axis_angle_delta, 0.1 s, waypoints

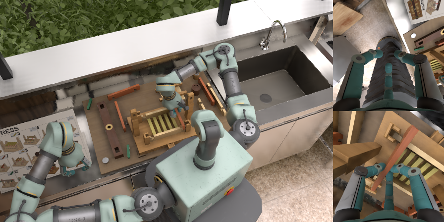R 411 -191 128, -6 -22 -97, 27 94 -23, 10, tips 0 -16 147, 8 8 144, -8 8 144. L 332 337 306, 0 0 -100, 96 -27 0, 31, tips 0 23 147, 20 -12 147, -21 -12 146. Base. Camera -245 350 1352, 46 -34 -82, -59 -81 0

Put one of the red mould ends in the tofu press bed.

right position: -0.1 0.0 -1.4; gripper: 0.0; thumb: 0.0 0.7 -0.4; index: -0.1 -0.5 -0.2; middle: 0.2 -0.5 -0.2
left position: 0.0 0.1 0.0; rotation: 0.99 -0.12 -0.05 0.1; index: 0.0 0.0 0.0; middle: 0.0 0.0 0.0
base: 0.0 0.0 0.0
